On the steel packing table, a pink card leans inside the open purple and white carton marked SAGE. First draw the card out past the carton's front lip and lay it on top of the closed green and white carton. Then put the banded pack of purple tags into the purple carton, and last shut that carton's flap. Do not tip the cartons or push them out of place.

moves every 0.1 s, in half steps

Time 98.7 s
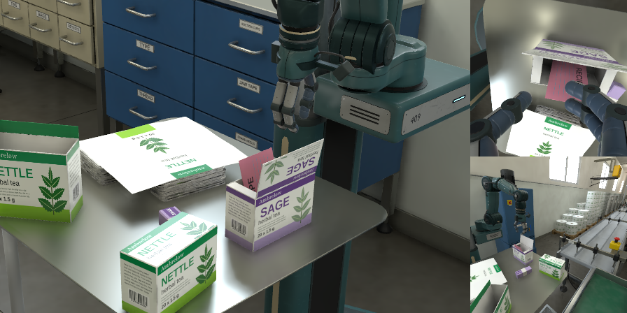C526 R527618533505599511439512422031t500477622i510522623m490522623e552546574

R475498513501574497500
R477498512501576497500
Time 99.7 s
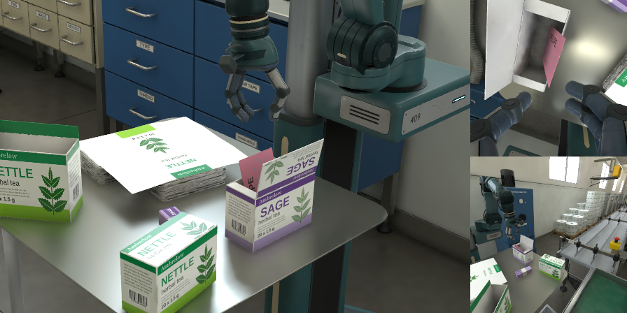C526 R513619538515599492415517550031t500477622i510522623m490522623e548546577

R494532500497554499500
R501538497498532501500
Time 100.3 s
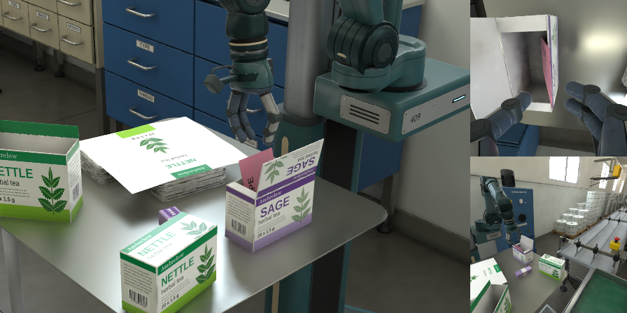C526 R512628537512598487431518570031t500477622i510522623m490522623e547546576

hold
R503502501t500503500i500497500m500497500
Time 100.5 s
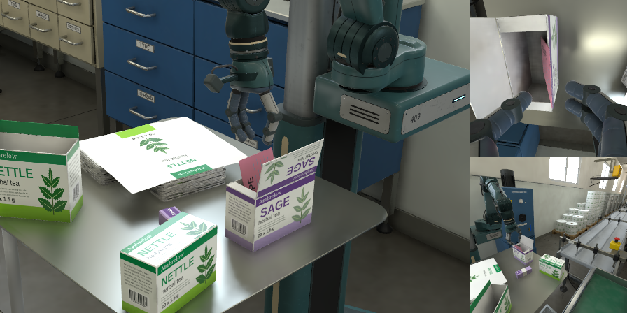C526 R512628537513598487431518570031t500477622i510522623m490522623e547547576

R500512500501500502500t500504500i500496500m500496500
R497524499t500504500
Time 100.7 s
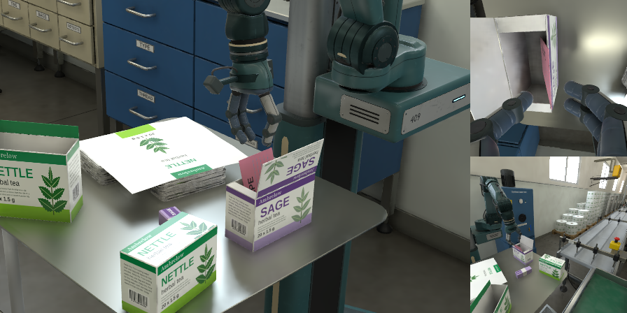C526 R512629537512598488431517570027t500479622i510520623m490520623e546547575

R499530498t500504500i500496500m500496500
R503532497t500504500i500496500m500496500
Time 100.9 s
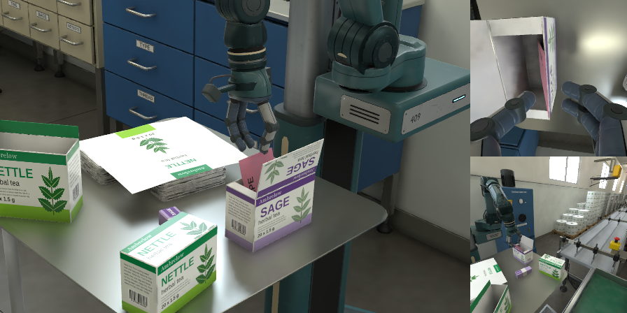C526 R512633537512599488431517570023t500481622i510518623m490518623e545547574

R505526496t500504500i500496500m500496500
R507520497t500504500i500496500m500496500
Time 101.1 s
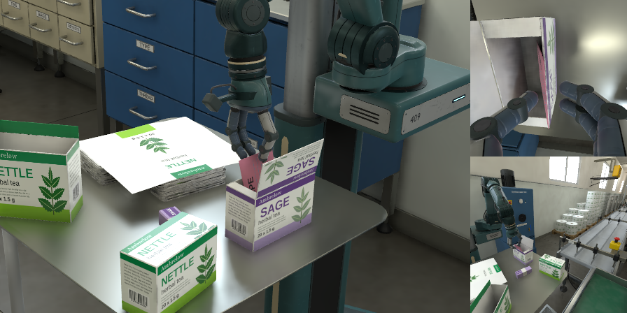C526 R512636536512599488431517570018t500483622i510516623m490516623e544548573

Rt500504500i500496500m500496500
Rt500504500i500496500m500496500
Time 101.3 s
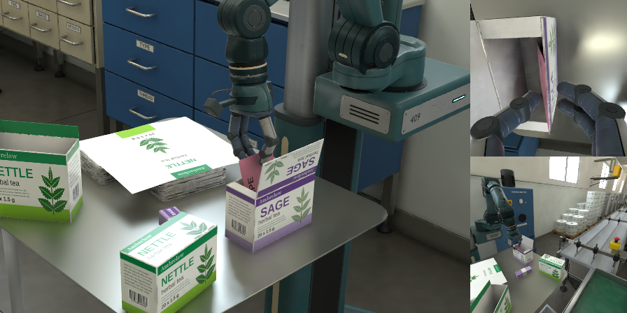C526 R512637536512599488431517570014t500485622i510514623m490514623e543548572

Rt500504500i500496500m500496500
Rt500504500i500496500m500496500
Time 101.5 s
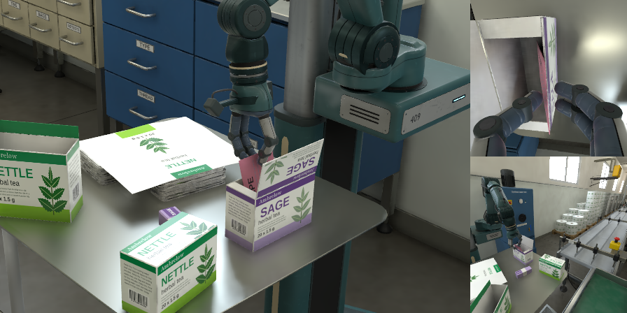C526 R513637536512599488431517570010t500488622i510512623m490512623e543548572

R502500499t500504500i500496500m500496500
Rt500504500i500496500m500496500
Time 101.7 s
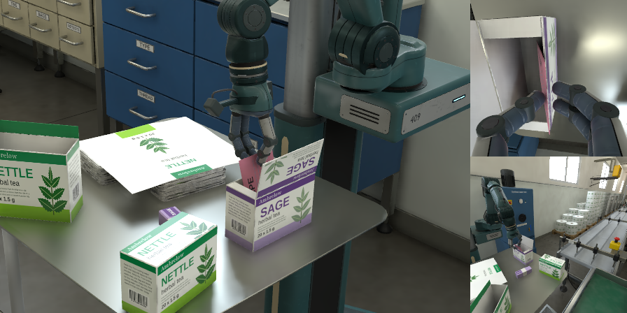C526 R512637536512599488431517570005t500490622i510510623m490510623e543548572

Rt500504500i500496500m500496500
Rt500504500i500496500m500496500
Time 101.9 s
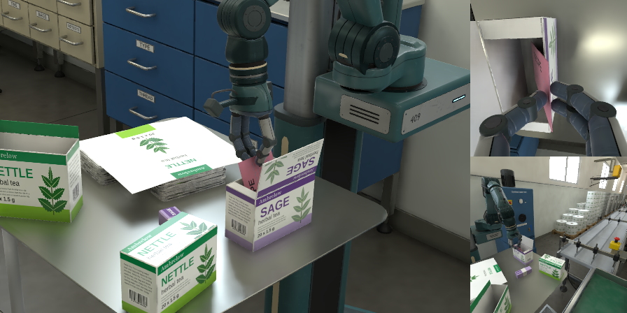C526 R512637536512599488431517570001t500492622i510508623m490508623e543548572

Rt500504500i500495500m500495500
Rt500502499i500498499m500498499
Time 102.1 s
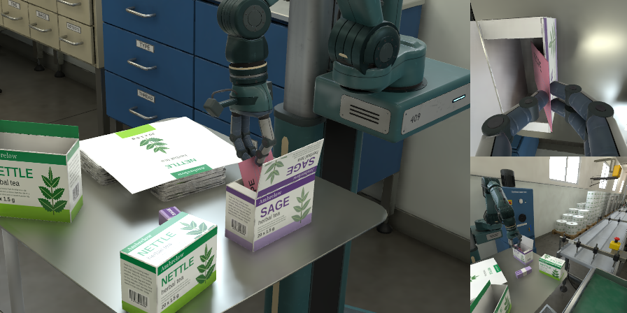C526 R512637536512599488431517570000t500493622i510507623m490507624e543548572

Rt500506497i500496498m500496498
Rt500510494i500493496m500493496
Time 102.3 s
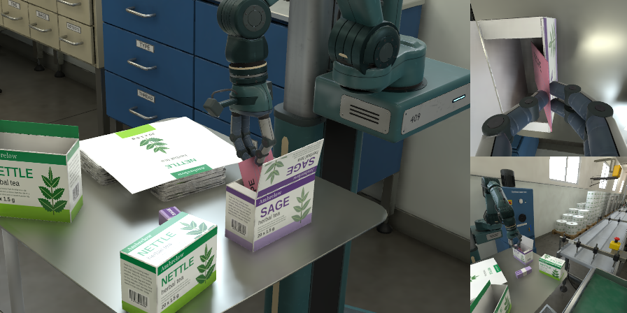C526 R512637536512599488431517570000t500493622i510506623m490506623e543548572

hold
Rt500511495i500492496m500492496
Rt500510495
R504498500
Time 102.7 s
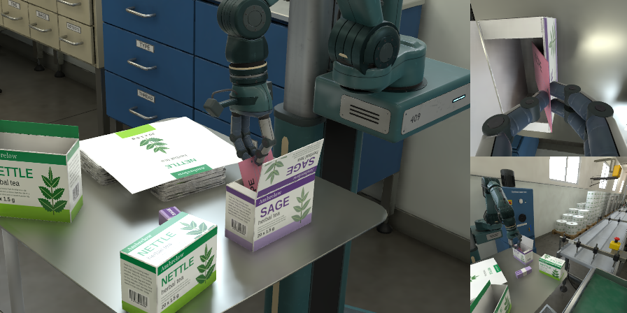C526 R512637536512599488431517570000t500494621i510506623m490506623e543548572

hold
hold
hold
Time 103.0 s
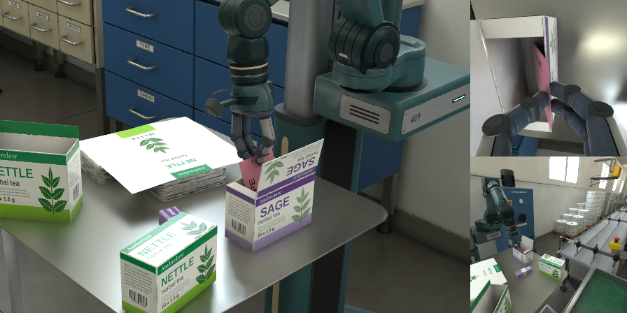C526 R513637536512599488431517570000t500494621i510506623m490506623e543548572

R498480505
R494458511
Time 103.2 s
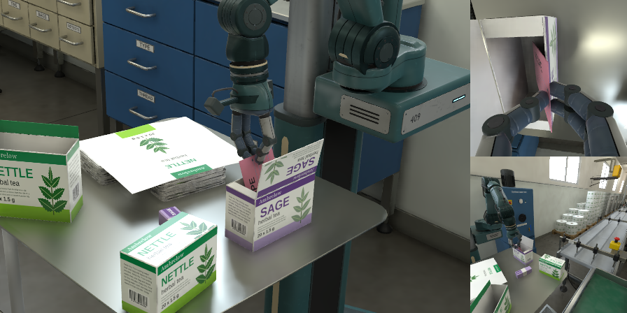C526 R512635536512599488431517570000t500494621i510506623m490506623e544548573

R489438515
R484424518
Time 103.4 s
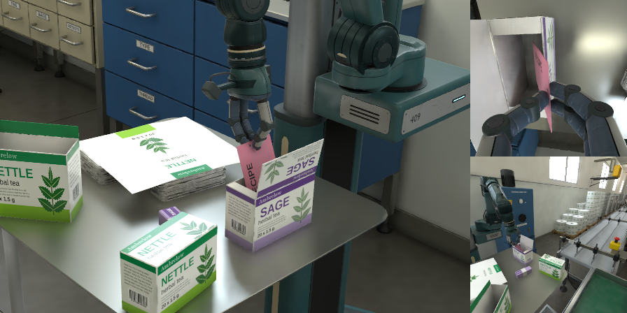C526 R511629538512599488431517570000t500494621i510506623m490506623e546547575

R481412521
R479406517499500498500
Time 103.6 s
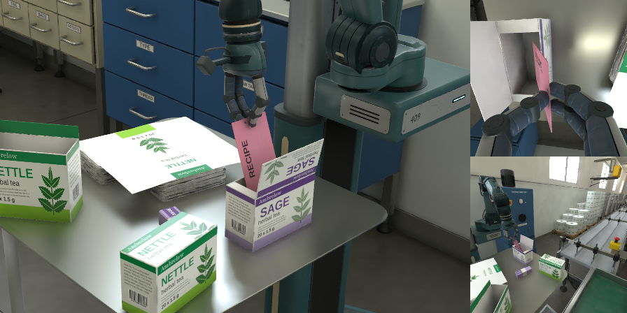C526 R509619540512599487431517570000t500494621i510506623m490506623e548546578

R466416492486504488500
R455432465471508478500
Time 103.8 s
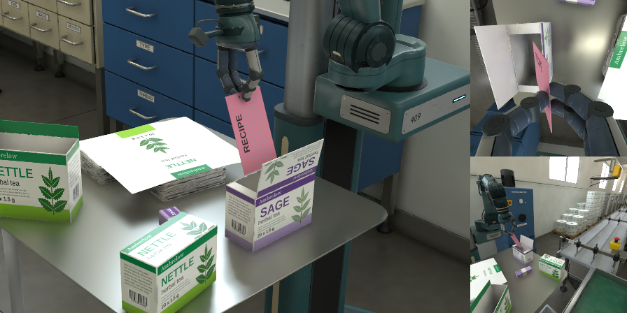C526 R505610540515597483432522570000t500494621i510506623m490506623e545546579

R448448448460512471500
R448462439456512469500
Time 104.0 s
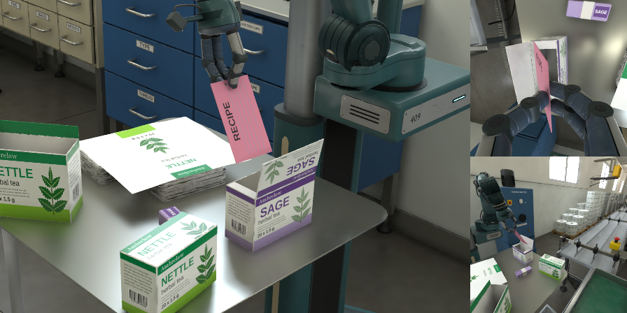C526 R500603534524592469439539569000t500494621i510506623m490506623e537548579

R450478439454512469500
R449498437454514469500
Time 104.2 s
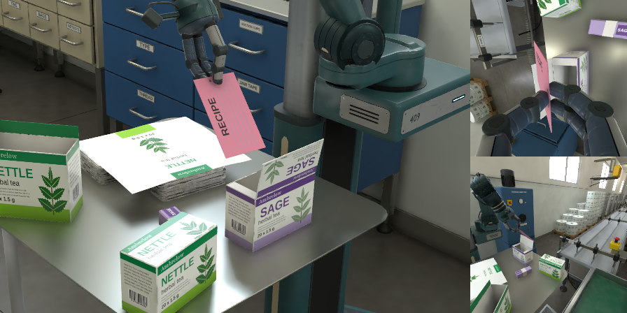C526 R494601527533582453447557563000t500494621i510506623m490506623e528552578

R449520437454514469500
R451542436454514469500
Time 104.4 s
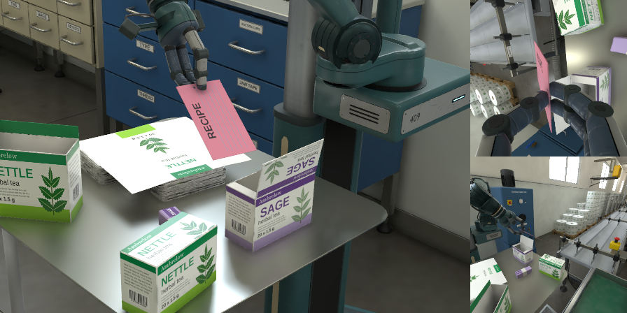C526 R488602520539569439458572555000t500494621i510506623m490506623e519557577

R453562440455514471500
R456576443458514472500
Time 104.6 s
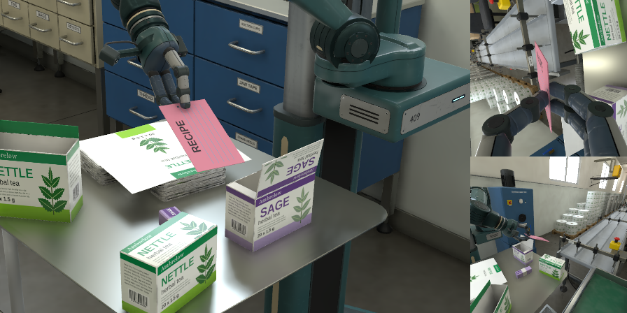C526 R483608513543554427469584544000t500494621i510506623m490506623e511564575

R460584445460512473500
R462586446464512476500
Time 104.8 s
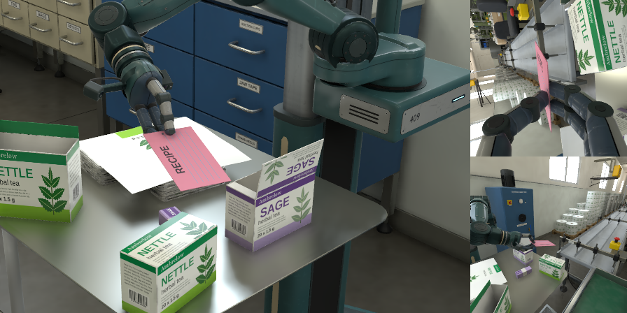C526 R478617507545538419480593532000t500494621i510506623m490506623e503575573

R472582455473510481500
R485574465481508486500
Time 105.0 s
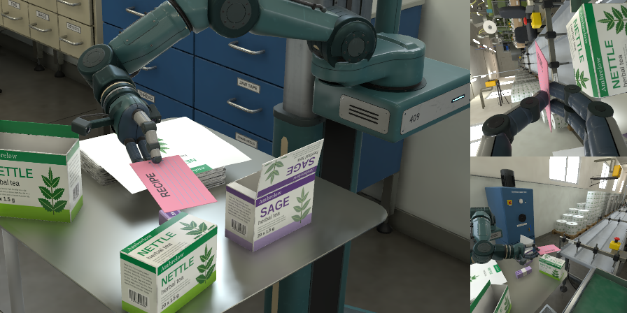C526 R475625501545525414488597522000t500494621i510506623m490506623e498587571

R496560476489506494500
R503546486
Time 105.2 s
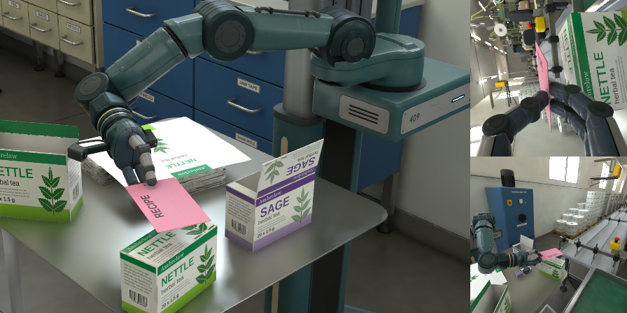C526 R474632499544520412491598518000t500494621i510506623m490506623e497596570

R506524493
hold
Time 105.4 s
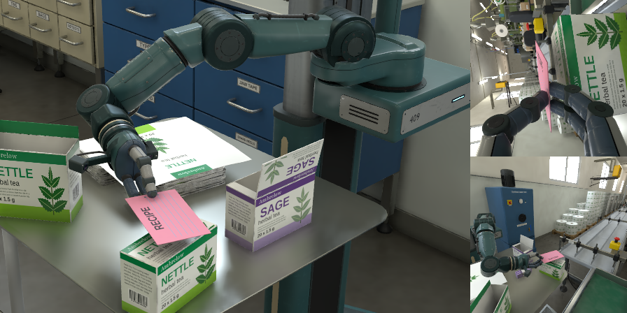C526 R474635498544520412491598517000t500494621i510506623m490506623e497598569

hold
hold
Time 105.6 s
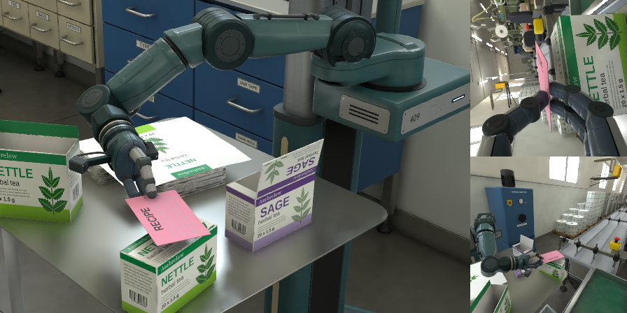C526 R474635498543520412491598518000t500494621i510506623m490506623e497598569

R506512498499502498500
R507524495
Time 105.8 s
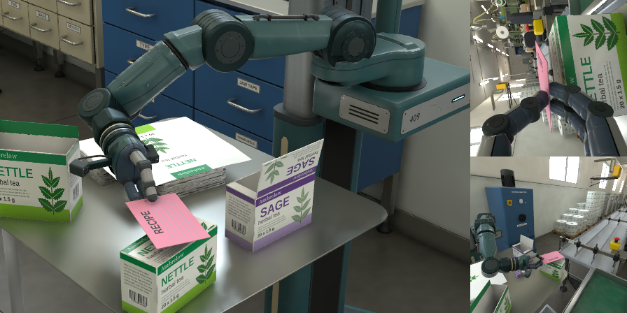C526 R474637497543519412492598517000t500494621i510506623m490506623e497599569

R507526495e507536491
R507524495
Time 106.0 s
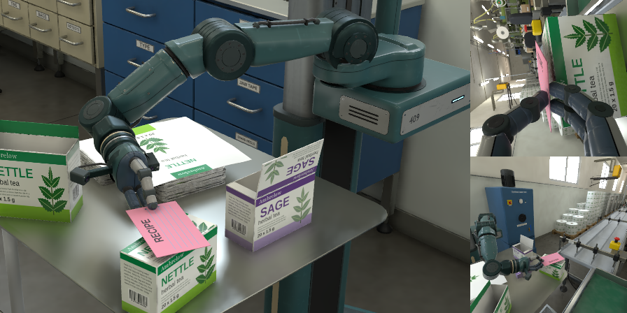C526 R475640497543519412492598517000t500494621i510506623m490506623e498602568

R507520495
R504514498
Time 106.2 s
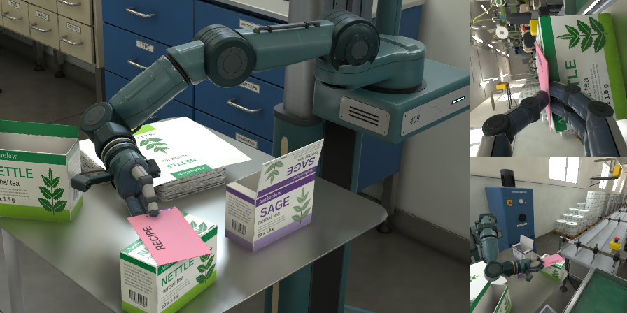C526 R475642496543519412492598517000t500494621i510506623m490506623e498605567

hold
hold
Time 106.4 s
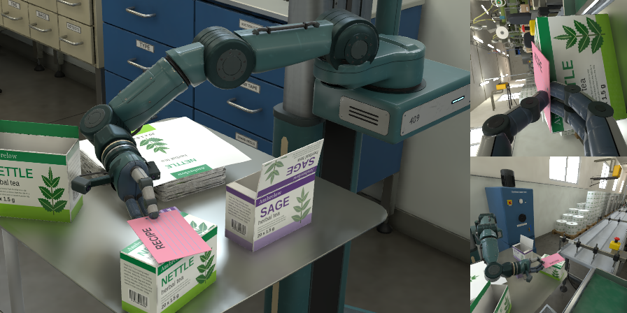C526 R475643496543519412492598517000t500494621i510506623m490505622e498606567

hold
hold
R504500500
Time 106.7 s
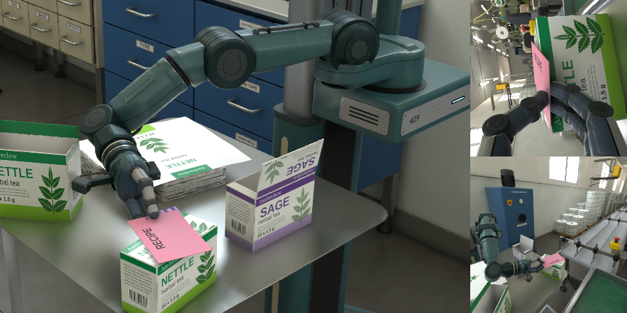C526 R475643496543519412492598517000t500494621i510506623m490505622e498606567

hold
hold
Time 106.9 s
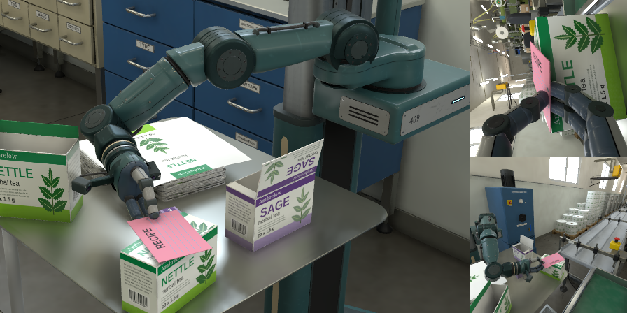C526 R475643496543519412492598517000t500494621i510506623m490505622e498606567

Rt500508497i500494498m500494498
R503498503t500503499i500498499m500498499
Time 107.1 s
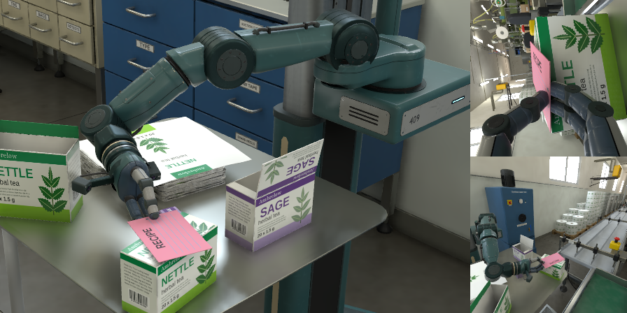C526 R475643496543519412492598517000t500494622i510506623m490505622e498606567

Rt500499500i500501500m500501500
R503498503t500498500i500502500m500502500
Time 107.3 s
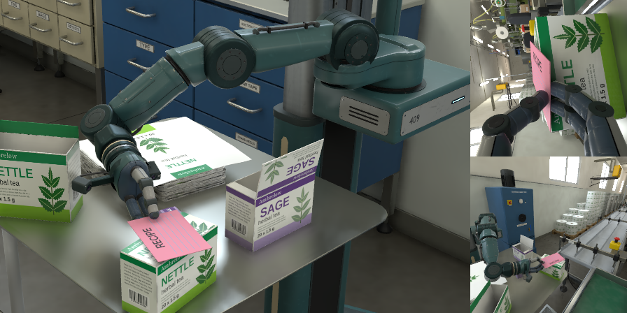C526 R475643496543519412492598517000t500493622i510507623m490506623e498606568

R498498512t500497500i500503500m500503500
R492496523t500496500i500504500m500504500
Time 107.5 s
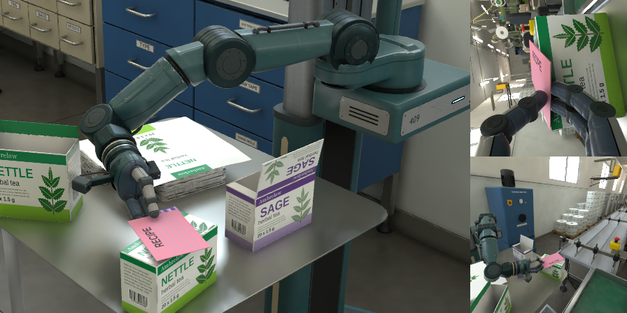C526 R475643497543519412492598517002t500492622i510508623m490508623e498605568

R487480531t500488500i500512500m500512500
R489460535499498503500t500480500i500519500m500520500
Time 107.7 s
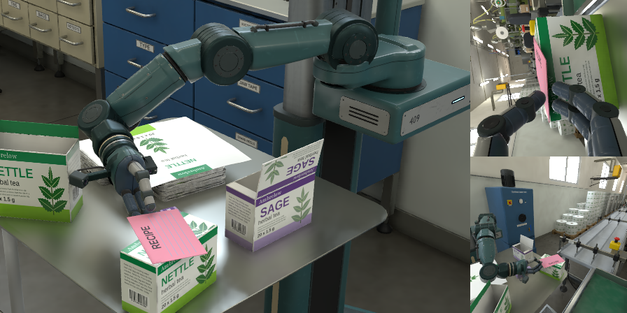C526 R473641501543519412492598517009t500488622i510512623m490511623e497604570

R492446534499490513500t500475500i500524500m500525500
R500444530498482525500
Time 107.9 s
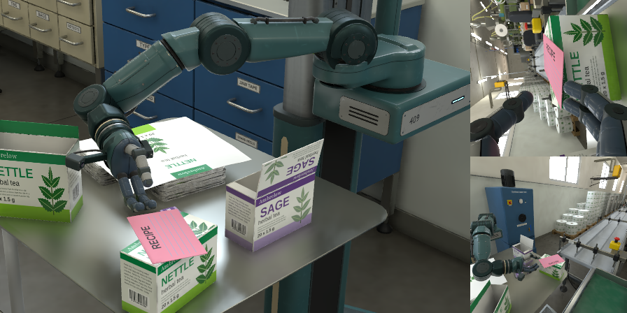C526 R471636505545521413487598517036t500474622i510524623m490524623e496600572

R505466528496474536500
R508490525495470544500m500505500
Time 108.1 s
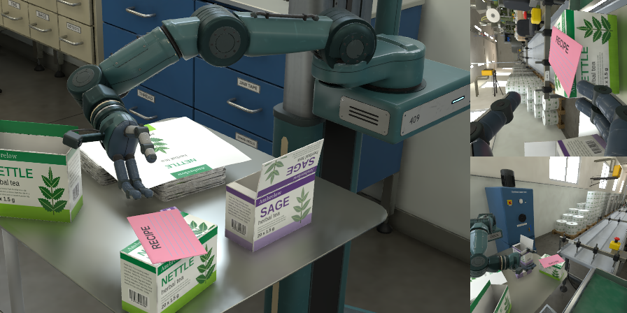C526 R471632508549526417473595513055t500465622i510534623m490534623e495598573

R508502525493468544500
R509504527493468544500
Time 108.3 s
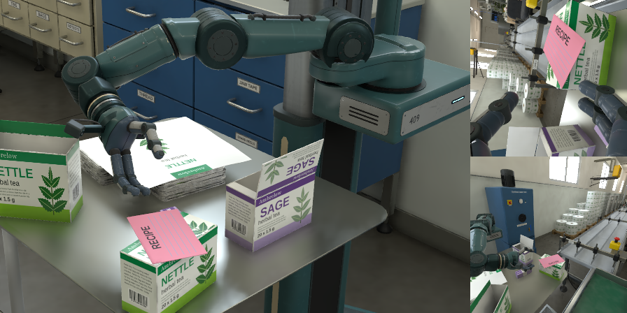C526 R472632511554532422456589506057t500464622i510535623m490535623e494600574

R511504526493468544500
R513504525493468546500
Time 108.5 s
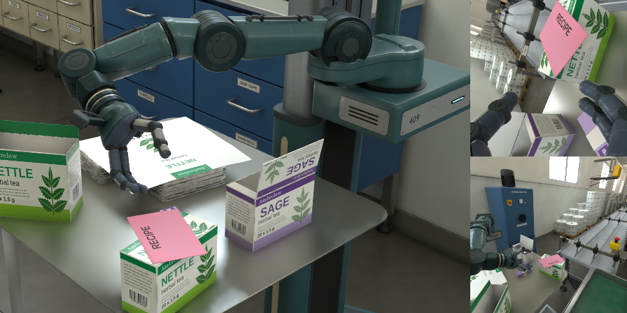C526 R473633513557540428441580498058t500463622i510535623m490536623e494601574

R511504526495470545500
R511502526495470545500
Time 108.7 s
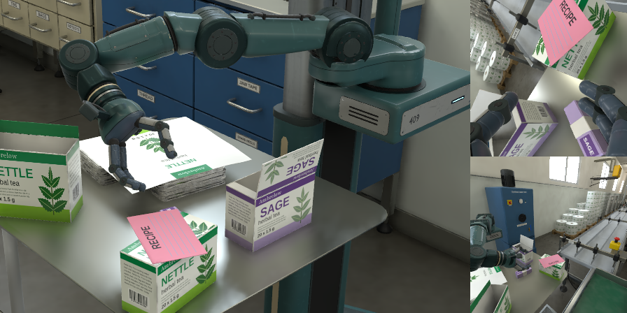C526 R473633516557548434428569488058t500463622i510535623m490536623e495598574

R511504526495468545500
R513504525495468545500
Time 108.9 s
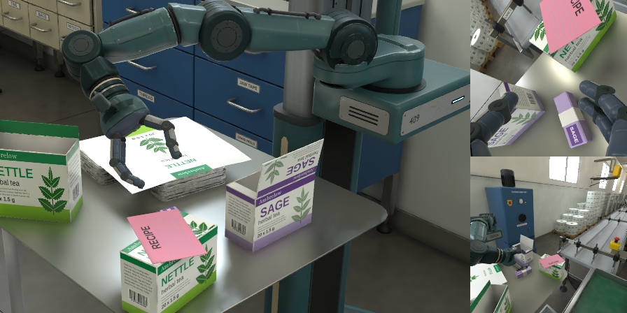C526 R474634519556557439419555478058t500463622i510535623m490536623e497595573

R513504525495468544500
R514504527495468545500
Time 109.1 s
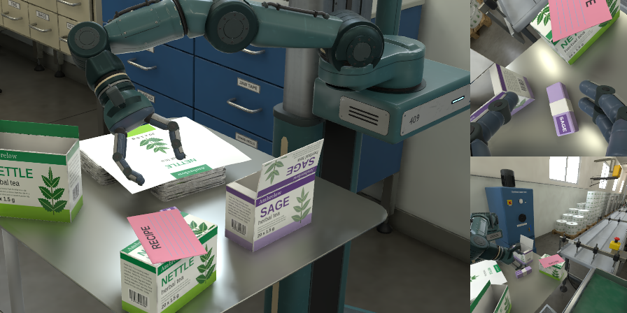C526 R475635522552565444415540467058t500463622i510535623m490536623e500590571

R512504528495468545500
R511504526495468545500
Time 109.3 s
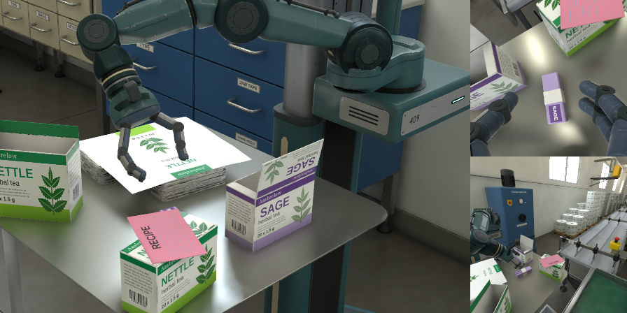C526 R476636525547572449414524455058t500463622i510535623m490536623e504586570

R511506526495468545500
R511512526495468544500
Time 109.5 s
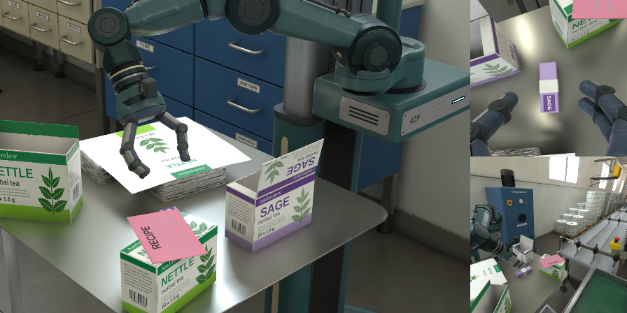C526 R476637528540578452417508445058t500463622i510535623m490536623e509582570

R509530522495474539500
R507546517497480529500
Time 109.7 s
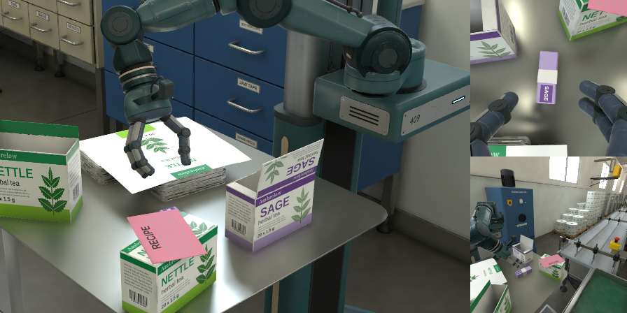C526 R477640531532583454423495437058t500463622i510535623m490536623e513579570

R506548508500488515500
R503540503500496506500
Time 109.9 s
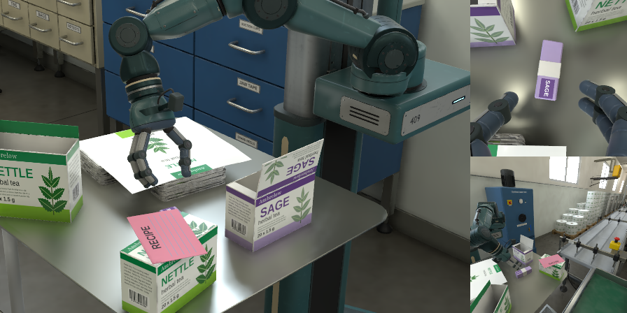C526 R477645532529584455427489433058t500463622i510535623m490536623e515581569

R503522501
R504506498
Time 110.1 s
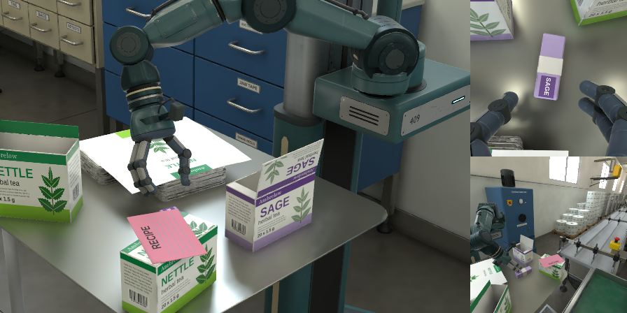C526 R477648532528585455427489433058t500463622i510535623m490536623e515582569

hold
hold
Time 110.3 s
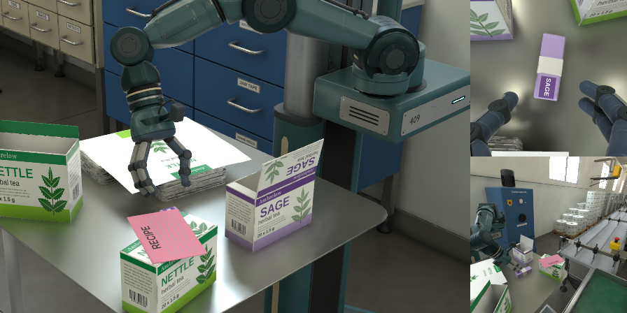C526 R477649532528585455427489433058t500463622i510535623m490536623e515582569

hold
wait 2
R500498500
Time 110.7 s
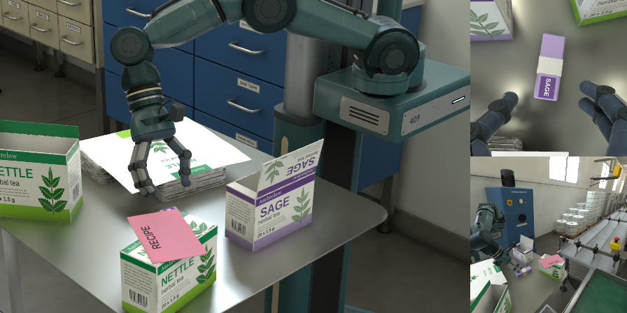C526 R477648532528585455427489433058t500463622i510535623m490536623e515582569

hold
hold
hold
